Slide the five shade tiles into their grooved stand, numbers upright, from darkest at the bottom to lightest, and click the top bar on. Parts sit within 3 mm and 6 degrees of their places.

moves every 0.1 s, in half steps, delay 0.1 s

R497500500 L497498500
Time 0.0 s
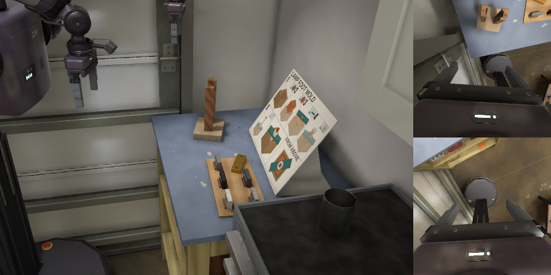C531 R418624510500600500491500400110e385526443 L477607603500600500491500400110e410532564

B502499496
B507495486
B513490472
L502500490 B519486459
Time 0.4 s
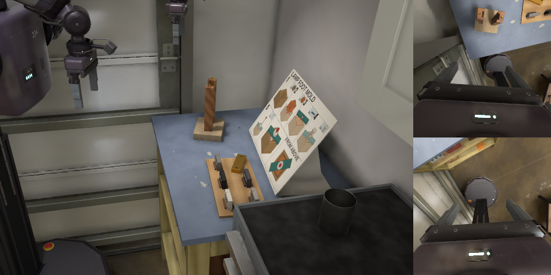C531 R419624507500600500488500401110e384526442 L481607598500600499488499401110e412532562

B524482447
B528478438
B530475432
B532474429
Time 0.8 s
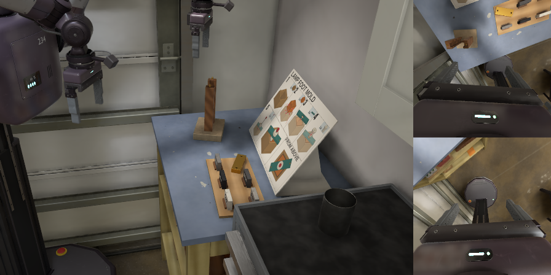C531 R425624483500600500471500404110e380526427 L502607562500600500471500404110e426533542

B532474428
B531475430
R496498501 B528477435
B525480443
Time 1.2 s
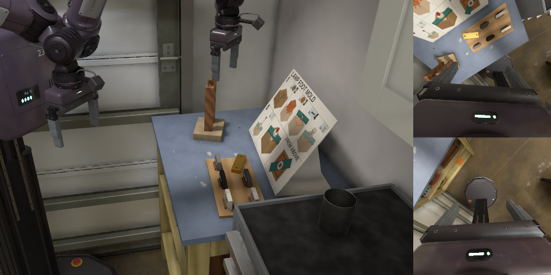C531 R425624453500600500451500413110e369526409 L518607513500600500451500413110e439532510

B521484453
B516488465
B510493478
B504497491
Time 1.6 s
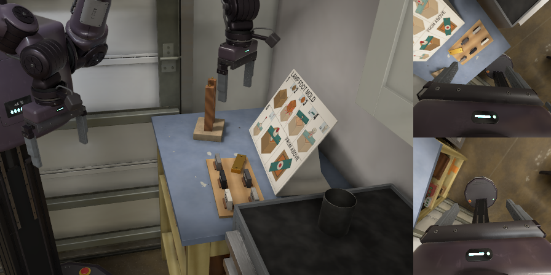C531 R422624435500600501440501420110e359526397 L522607482500600500440500420110e444532487

hold
hold
hold
hold
